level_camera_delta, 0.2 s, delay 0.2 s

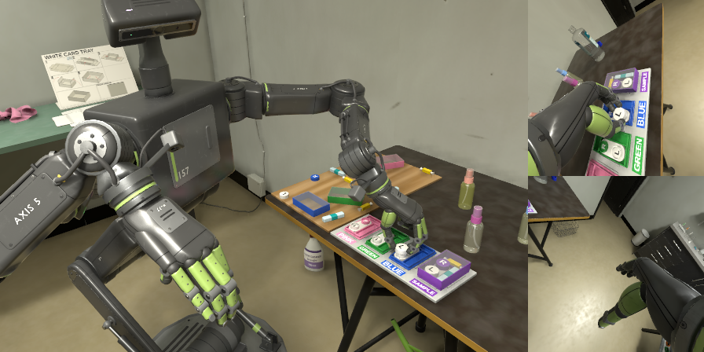R -119 372 428, 0 100 0, 85 0 -53, 96, tips 15 -12 123, 21 106 124, 4 106 125, -13 107 122, -28 104 102. L 262 574 765, 0 100 1, -93 0 38, 21, tips 16 -30 124, 24 -66 125, 6 -66 125, -10 -43 56, -22 -42 51. Base. Camera 620, -4 44 90, 100 8 0

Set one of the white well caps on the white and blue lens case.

R500500500 L501502500499501501485t501489497i499506499m500505498r500500500l500500500 B500500500
